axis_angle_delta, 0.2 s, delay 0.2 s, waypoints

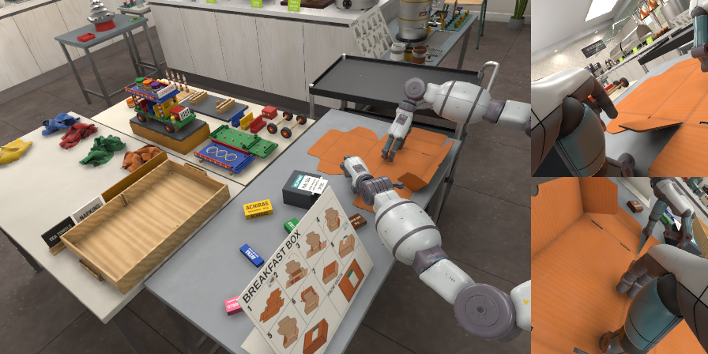R 918 -151 24, 12 1 -99, -7 100 0, 70, tips 25 14 154, 30 105 155, 6 106 154. L 962 108 38, 47 -27 -84, -74 40 -54, 39, tips 22 -17 145, 22 -99 147, 9 -54 93. Base. Camera 384 1021 959, 58 -50 -64, -72 -69 -11

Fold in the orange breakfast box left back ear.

right position: -0.1 0.2 -2.9; rotation: 0.19 0.86 -0.48 0.8; gripper: 7.1; thumb: 0.1 0.4 0.0; index: 0.2 0.9 0.0; middle: 0.0 -0.1 0.0
left position: 0.0 -1.3 -0.5; rotation: 0.38 0.92 0.07 0.9; gripper: 4.0; thumb: 0.0 0.0 0.0; index: 0.0 -0.1 0.0; middle: 0.0 0.0 0.0
base: 0.0 0.0 0.0
